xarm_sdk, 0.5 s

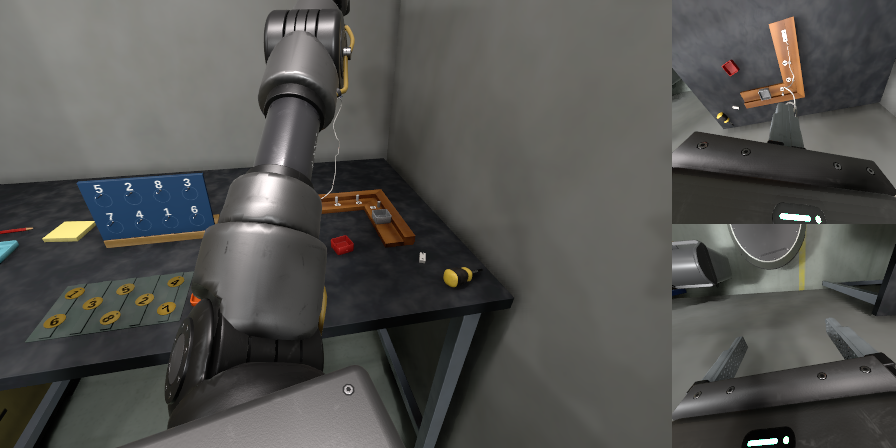R 385 35 287, 0 0 -100, 0 100 0, 110. L 341 797 298, 13 -6 -99, 59 81 3, 0. Camera 81 85 419, 30 80 -53, 94 -35 0
right.set_servo_cartesian([384.9, 34.5, 286.8, -179.9, 0.0, 180.0])
right.set_gripper_position(850)
left.set_servo_cartesian([340.6, 797.3, 298.3, 178.5, 8.3, 143.7])
left.set_gripper_position(0)

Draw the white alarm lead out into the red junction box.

right.set_servo_cartesian([385.4, 33.9, 286.7, -180.0, 0.0, 180.0])
left.set_servo_cartesian([309.6, 733.6, 293.3, 181.1, 8.0, 159.2])
